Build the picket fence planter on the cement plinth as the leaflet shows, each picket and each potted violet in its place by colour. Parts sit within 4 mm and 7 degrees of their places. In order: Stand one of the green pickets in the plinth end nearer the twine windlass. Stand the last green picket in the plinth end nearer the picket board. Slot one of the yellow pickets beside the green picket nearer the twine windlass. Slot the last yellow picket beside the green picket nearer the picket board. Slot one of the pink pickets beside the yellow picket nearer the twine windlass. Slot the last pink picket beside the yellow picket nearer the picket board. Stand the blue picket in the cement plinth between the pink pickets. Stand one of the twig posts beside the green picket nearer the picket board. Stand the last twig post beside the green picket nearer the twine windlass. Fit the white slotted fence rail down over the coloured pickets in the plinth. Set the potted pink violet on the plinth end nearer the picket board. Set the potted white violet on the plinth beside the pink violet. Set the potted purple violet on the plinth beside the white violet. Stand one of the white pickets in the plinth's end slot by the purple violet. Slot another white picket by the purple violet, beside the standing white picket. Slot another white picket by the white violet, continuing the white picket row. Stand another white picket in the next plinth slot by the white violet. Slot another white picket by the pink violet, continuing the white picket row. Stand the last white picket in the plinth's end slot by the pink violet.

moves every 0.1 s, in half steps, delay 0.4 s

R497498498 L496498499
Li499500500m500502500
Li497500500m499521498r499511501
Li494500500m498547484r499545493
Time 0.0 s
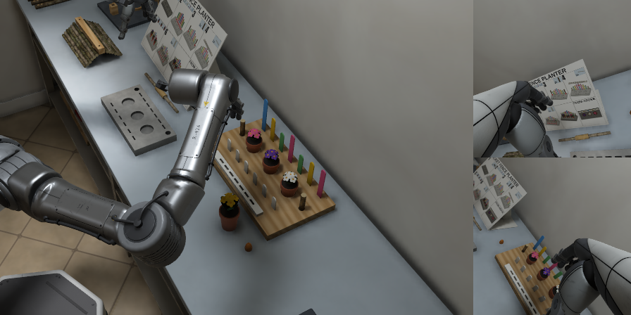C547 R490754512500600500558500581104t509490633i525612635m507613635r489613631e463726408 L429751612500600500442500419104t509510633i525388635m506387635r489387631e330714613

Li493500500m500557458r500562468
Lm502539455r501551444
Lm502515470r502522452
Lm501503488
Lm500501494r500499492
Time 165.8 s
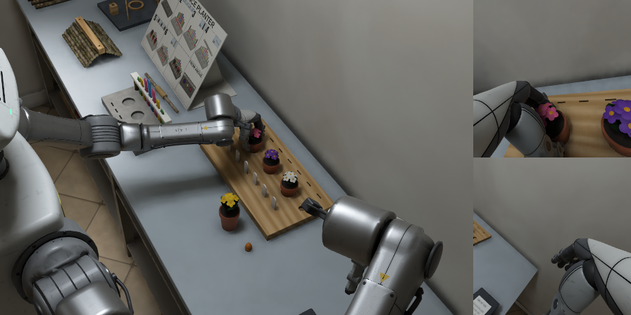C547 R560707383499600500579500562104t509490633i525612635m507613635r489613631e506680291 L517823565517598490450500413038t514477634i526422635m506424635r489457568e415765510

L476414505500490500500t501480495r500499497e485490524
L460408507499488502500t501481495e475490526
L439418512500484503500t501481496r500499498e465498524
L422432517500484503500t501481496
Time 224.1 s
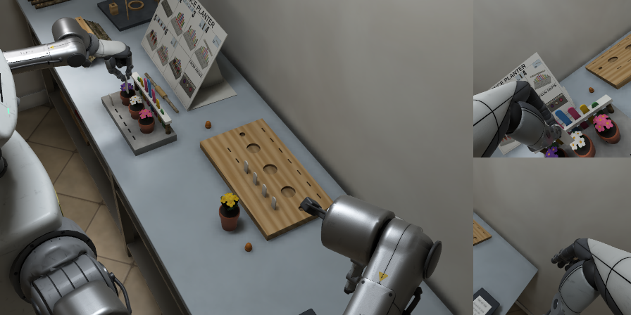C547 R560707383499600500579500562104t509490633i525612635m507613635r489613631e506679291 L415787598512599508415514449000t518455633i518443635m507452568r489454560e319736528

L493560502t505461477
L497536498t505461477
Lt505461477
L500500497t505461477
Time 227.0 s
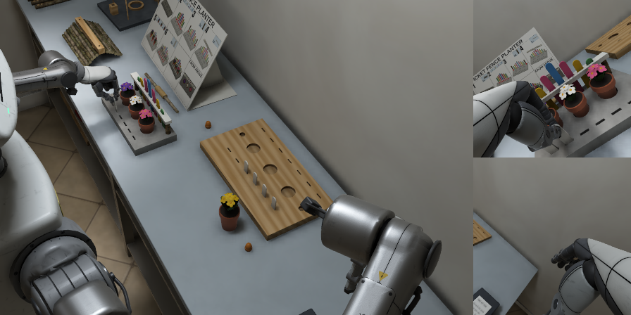C547 R560707383500600500579500562104t509490633i525612635m507613635r489613631e506679291 L404815604519598511417522449000t518455633i518443635m507452568r489454560e319746522

L498508499t505462478
L498506499t505462478i510542471
Lt505462478
Lt505462478
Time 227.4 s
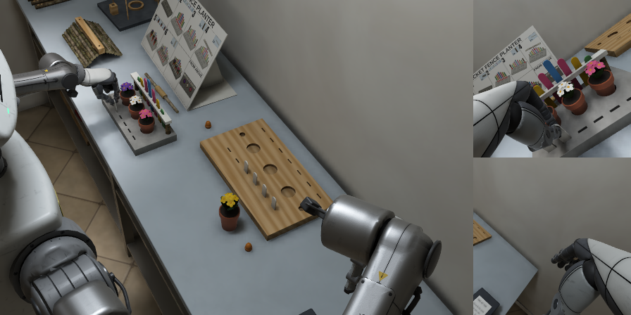C547 R560707383500600500579500562104t509490633i525612635m507613635r489613631e506679291 L404817604519598511417522449000t518455633i518443635m507452568r489454560e319747522

Lt505462478i510542471
Lt504464480i509541473
Lt502481492i504521490
L500500497t500501500i499500500
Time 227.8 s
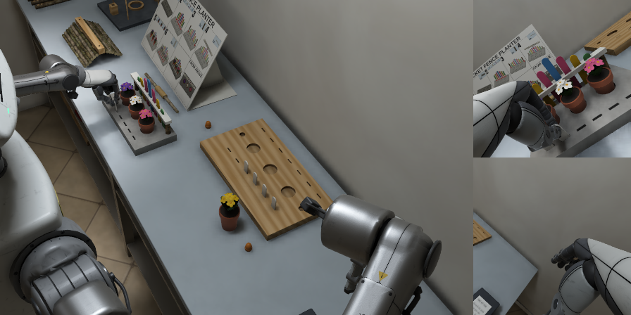C547 R560707383500600500579500562104t509490633i525612635m507613635r489613631e506679291 L404818604519598511417522449000t518455633i518443635m507452568r489454560e320748522

Li500499500
hold
Lt500500499i500500499
Lt500501500i500499500
L498488499t499505500i499495500m500500501r500501501
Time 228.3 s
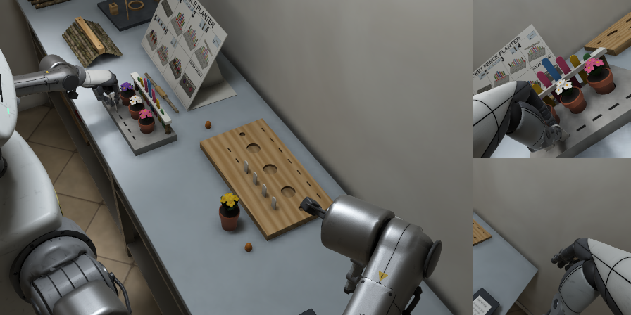C547 R560707383500600500579500562104t509490633i525612635m507613635r489613631e506679291 L404818604519598511417522449000t517457634i518441636m507452568r489454560e320748522

L498470499t499507501i499493500m500500502r500502505
L500454497m500501508r500503507
L502444497i499498500m500501505r500502507
L516432489m500503505r500500505
L537424478499500502500m499501504r500500503
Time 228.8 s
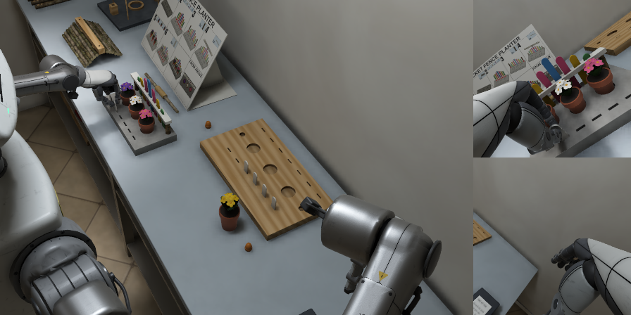C547 R560707383500600500579500562104t509490633i525612635m507613635r489613631e506679291 L404818604519598511417522449000t517459633i518439635m507452568r489454561e320748522

L560438463r500500502
L583462449
L595486443499502502500m500499502
L597494443
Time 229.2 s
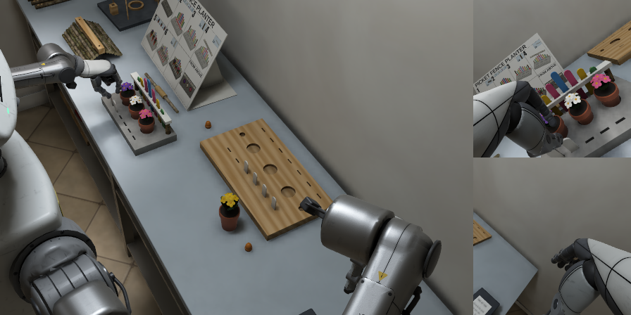C547 R560707383500600500579500562104t509490633i525612635m507613635r489613631e506679291 L405806603519598511417522449005t516465634i517434635m507454575r489457569e317743522

L596498442
L596498442499500502500
L597498440
L597498440499502502500
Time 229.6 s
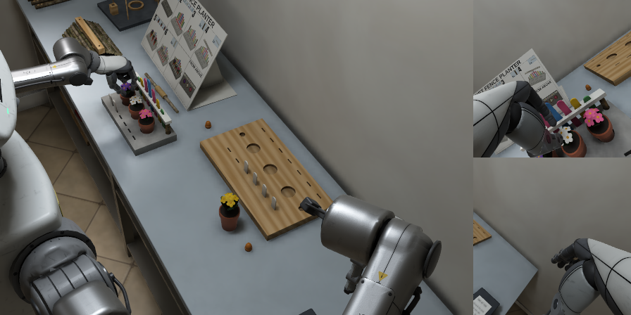C547 R560707383500600500579500562104t509490633i525612635m507613635r489613631e506679291 L422797593517598510416520449005t516465634i517434635m507454579r489457571e322748523

L596500442
L596500442
L594498441499500502500
L595498443
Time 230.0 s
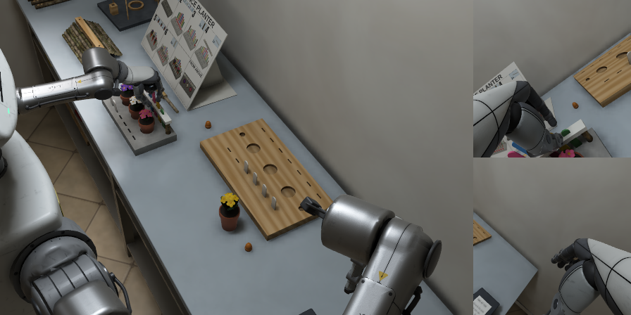C547 R560707383500600500579500562104t509490633i525612635m507613635r489613631e506679291 L443797581516598509416518449005t516465634i517434635m507453580r489457571e336759523

L595498443499502502500
L596498442
L595498443
L593500442499500502500
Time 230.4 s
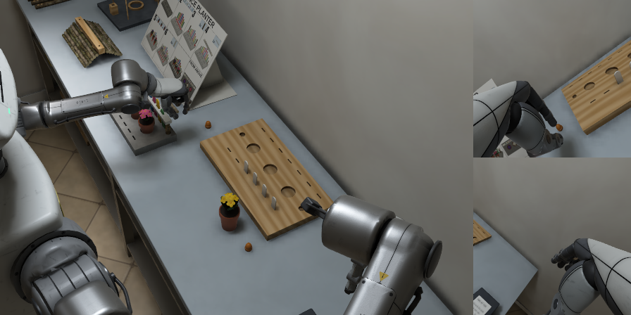C547 R560707383500600500579500562104t509490633i525612635m507613635r489613631e506679291 L464797568515599508415517449005t516465634i517434635m507453580r489457571e353767522

L593500442
L595500443
L583518449502502501500
L567544457
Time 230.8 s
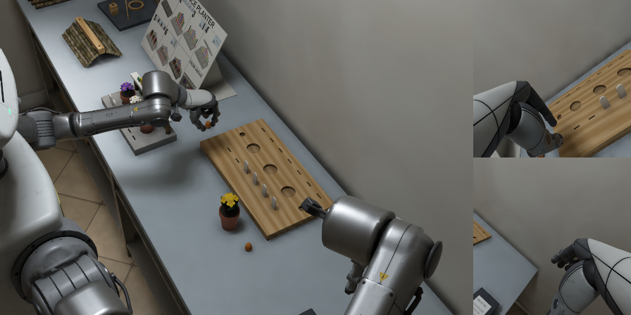C547 R560707383500600500579500562104t509490633i525612635m507613635r489613631e506679291 L485797556514599508415516450005t516465634i517434635m507453580r489457571e373772519

L543556472500500500500
L520550487
L501534498
L494514501
